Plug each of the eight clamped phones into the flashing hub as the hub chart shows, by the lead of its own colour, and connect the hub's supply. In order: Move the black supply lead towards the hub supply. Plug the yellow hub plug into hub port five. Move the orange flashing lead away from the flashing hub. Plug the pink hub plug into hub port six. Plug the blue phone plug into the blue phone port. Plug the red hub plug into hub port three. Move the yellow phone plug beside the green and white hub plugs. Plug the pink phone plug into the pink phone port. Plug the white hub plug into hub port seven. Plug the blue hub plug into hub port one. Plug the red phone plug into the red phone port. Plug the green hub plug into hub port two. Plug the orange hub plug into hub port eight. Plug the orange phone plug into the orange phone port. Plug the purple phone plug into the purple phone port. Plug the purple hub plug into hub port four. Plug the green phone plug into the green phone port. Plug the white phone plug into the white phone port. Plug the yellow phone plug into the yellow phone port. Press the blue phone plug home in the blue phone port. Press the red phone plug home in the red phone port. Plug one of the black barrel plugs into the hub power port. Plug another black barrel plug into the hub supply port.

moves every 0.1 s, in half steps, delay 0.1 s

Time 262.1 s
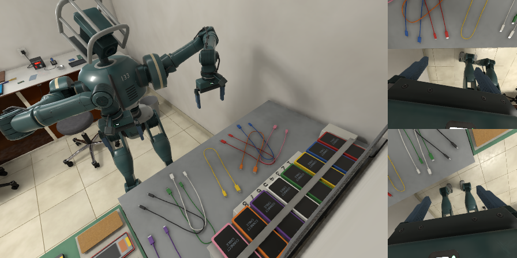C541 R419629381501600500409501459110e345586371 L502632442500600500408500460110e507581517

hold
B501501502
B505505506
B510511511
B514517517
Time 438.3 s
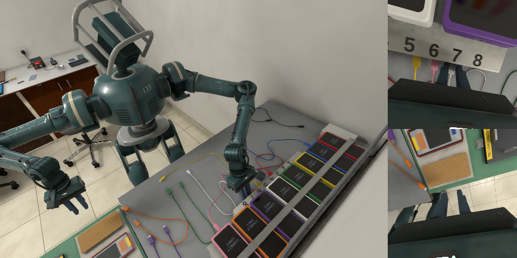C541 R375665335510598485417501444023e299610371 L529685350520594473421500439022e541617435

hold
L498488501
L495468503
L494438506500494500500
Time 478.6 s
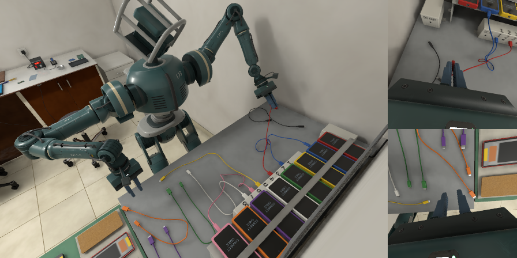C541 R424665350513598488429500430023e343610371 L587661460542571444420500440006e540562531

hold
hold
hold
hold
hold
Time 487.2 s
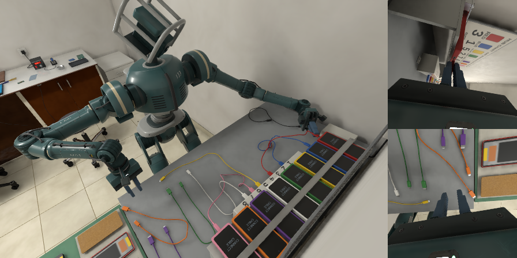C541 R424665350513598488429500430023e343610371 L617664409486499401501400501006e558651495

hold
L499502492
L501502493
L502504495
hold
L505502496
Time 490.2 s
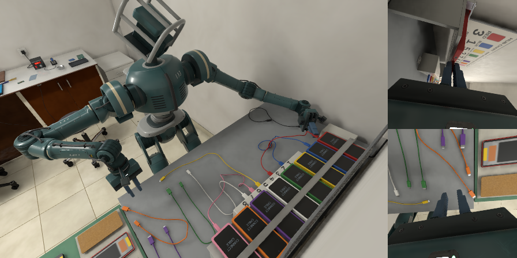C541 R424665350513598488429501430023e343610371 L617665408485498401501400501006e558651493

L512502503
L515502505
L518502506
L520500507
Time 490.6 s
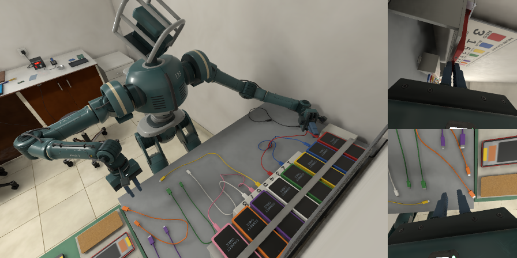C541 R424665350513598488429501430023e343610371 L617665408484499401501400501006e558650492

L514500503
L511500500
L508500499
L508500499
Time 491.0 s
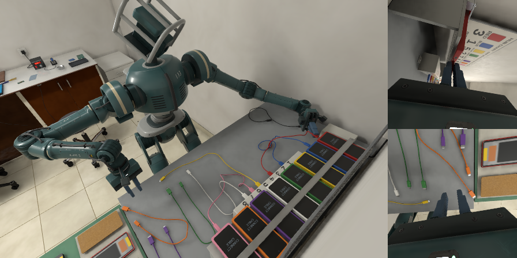C541 R424665350513598488429501430023e343610371 L617665409485499401501400501006e558650493

hold
L509498501
L511496500
L513494501
L514492503
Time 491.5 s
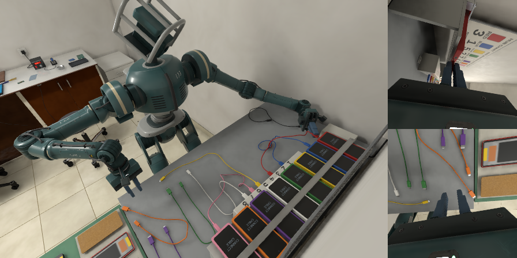C541 R424665350513598488429501430023e343610371 L617665409485500401501400500006e558651493

L515490505
L515488505
L517486504
L514488503
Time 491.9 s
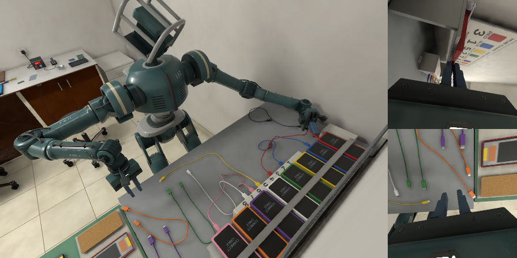C541 R424665350513598488429501430023e343610371 L617664409484500401501400499006e558650493

L505498496499496498500
L501500493
L501500493501498497500
hold
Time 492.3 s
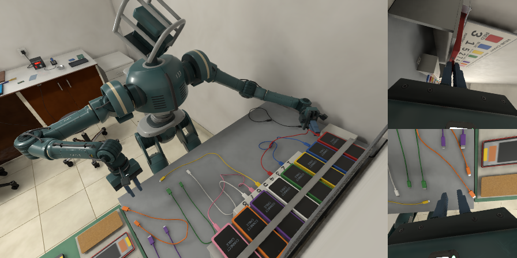C541 R424665350513598488429500430023e343610371 L618663410486500401500400500006e558650494

hold
hold
L499500494
L499498492
L498496490
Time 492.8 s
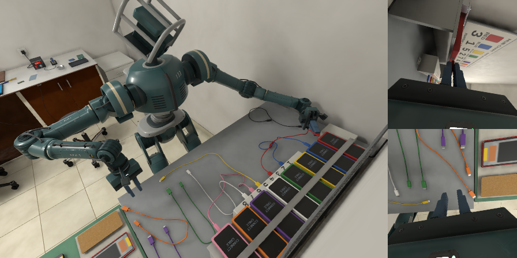C541 R424665350513598488429500430023e343610371 L618663409486501401500400499006e558650495

hold
L499498492
L496496491
L495496489
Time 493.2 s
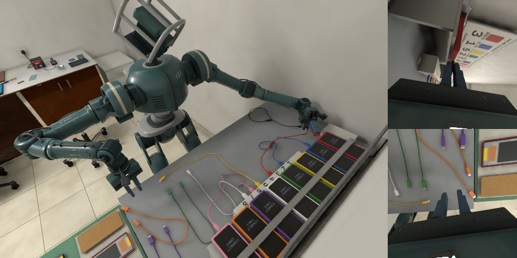C541 R424665350513598488429500430023e343610371 L618663409486501401500400499006e558650495

hold
hold
L498496490
L498498490
L499500492
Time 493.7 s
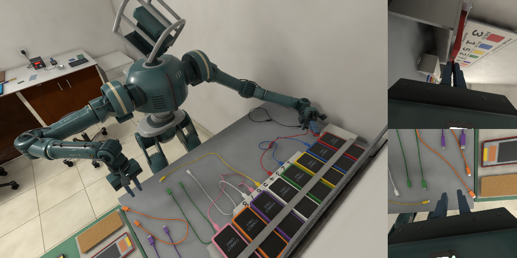C541 R424665350513598488429500430023e343610371 L617663409487501401500400499006e558651496

L499500492
L499502492
L501504493
L501506493
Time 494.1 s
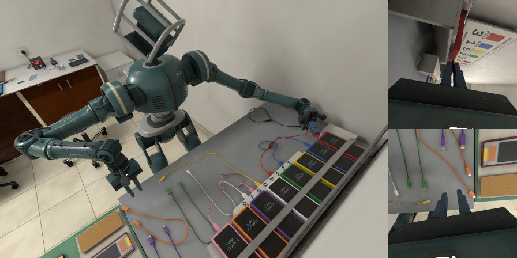C541 R424665350513598488429500430023e343610371 L617663409486501401500400500006e557651496

L502508495
L502510495
L505510496
L507506497
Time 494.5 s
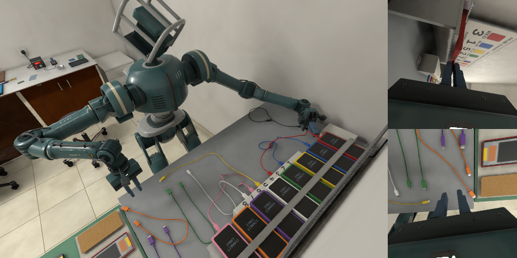C541 R424665350513598488429501430023e343610371 L617664408486500401499400500006e557651494

L508506499
hold
hold
L506502498
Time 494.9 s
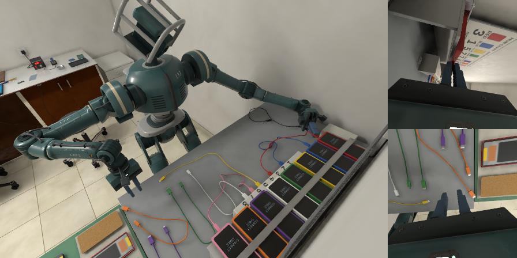C541 R424665350513598488429501430023e343610371 L617664409485500401499400500006e558651493

L506500498501496502500
hold
L506500498498498501500
L507500497
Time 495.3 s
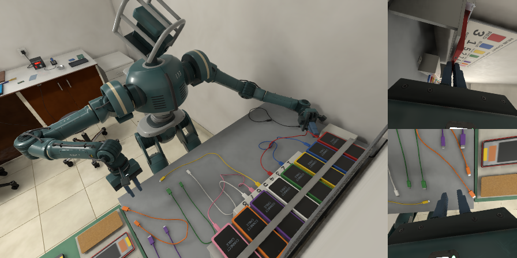C541 R424665350513598488429501430023e343610371 L617664409486500401500400500006e558651494

L508500499
L512500502
L514502503
L515500505
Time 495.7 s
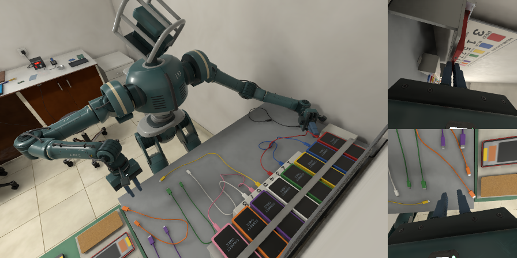C541 R424665350513598488429501430023e343610371 L617664409485499401500400501006e558651493

L511500500
L508500499
L508500499
L508500499
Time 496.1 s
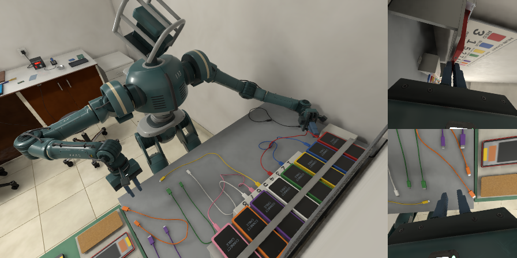C541 R424665350513598488429501430023e343610371 L617664409485499401500400501006e558651493

L507500497
L508500499
L511500500
L512498503
L515498505
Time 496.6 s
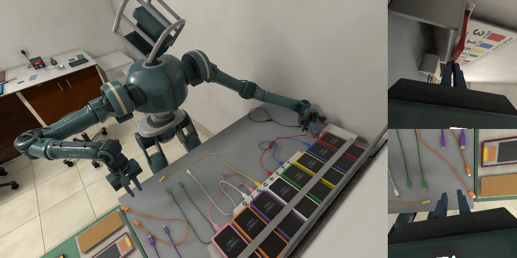C541 R424665350513598488429501430023e343610371 L617664409485499401500400501006e558651493

L518498506
L520496507
L514498503
L511498500
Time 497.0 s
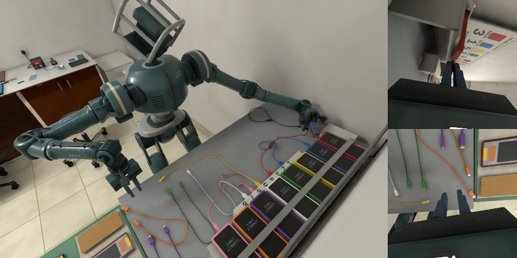C541 R424665350513598488429501430023e343610371 L617664409483500401500400500006e559650492

L508498499500494500500
L508500499
L507500497
L508498499501496497500
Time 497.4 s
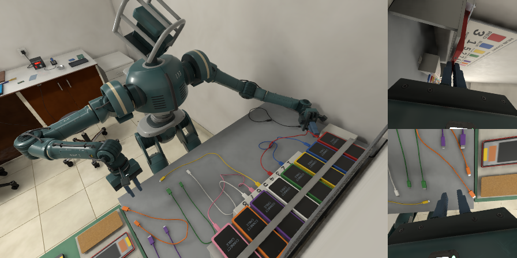C541 R424665350513598488429501430023e343610371 L617664409485500401500400500006e558651493

L509498501
L512496502500496500500
L514494503
L514492503
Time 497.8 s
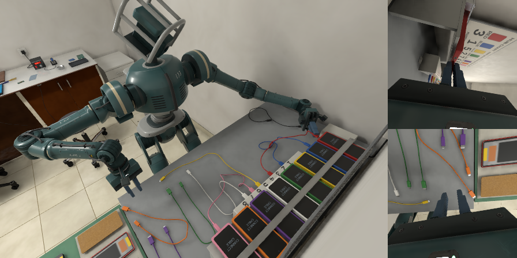C541 R424665350513598488429501430023e343610371 L617664409484501401500400499006e558650493

L517490504
L518488506
L518488506
L515490505
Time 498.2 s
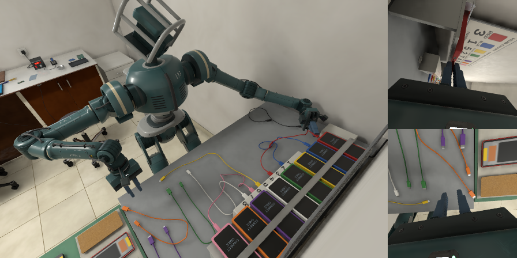C541 R424665350513598488429501430023e343610371 L617664409483502401500400498006e559650493

L513492501498492496500
L511494500
L508496499498494496500
L507500497500496496500
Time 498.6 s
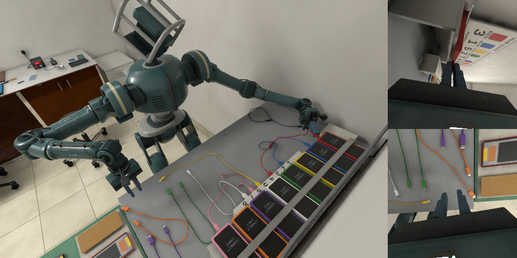C541 R424665350513598488429501430023e343610371 L617664409485502401499400498006e558650494

L505500496
L505502496
L502502495
hold
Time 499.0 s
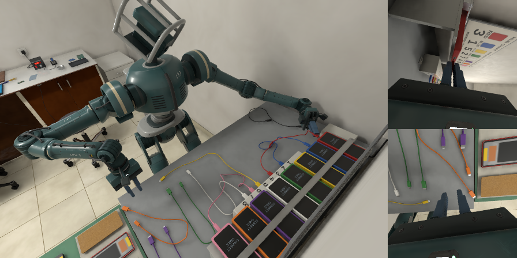C541 R424665350513598488429501430023e343610371 L617664409485503401497400498006e558651495

hold
L504500494
L502498495
L501498493
L499496492
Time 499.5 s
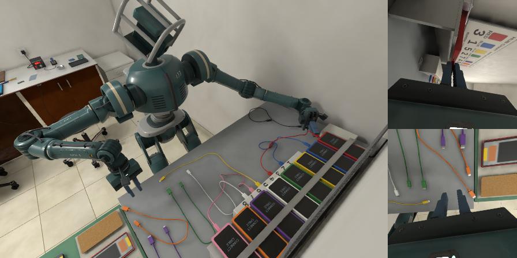C541 R424665350513598488429501430023e343610371 L617664409486503401497400497006e558651495

L499494492
L499494492
L499494492499498498500
hold
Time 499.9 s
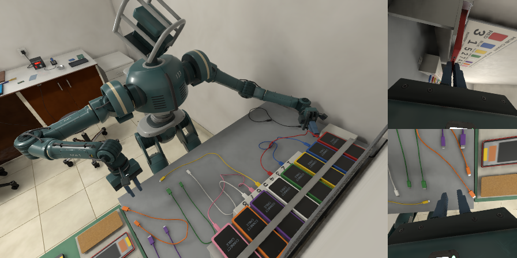C541 R424665350513598488429500430023e343610371 L617664408486503401497400497006e558651496

L501496491
L499498492
hold
L499500492
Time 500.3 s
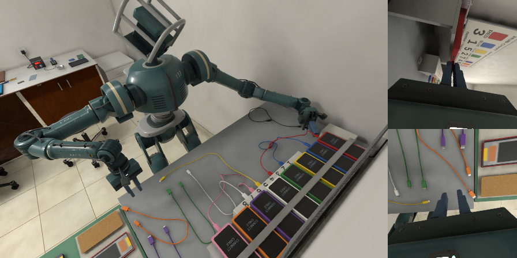C541 R424665350513598488429500430023e343610371 L616663408487503401496400497006e557651496

L499502492
L498504490
hold
L496506491
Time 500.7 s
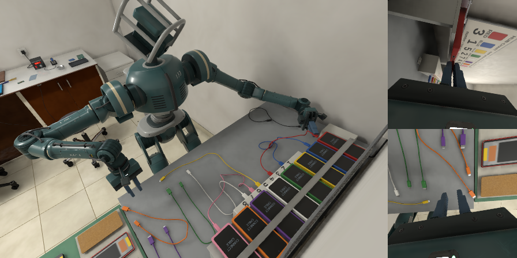C541 R424665350513598488429500430023e343610371 L616663408487503401496400498006e557652496

L495508489
hold
L499506494
L501506493
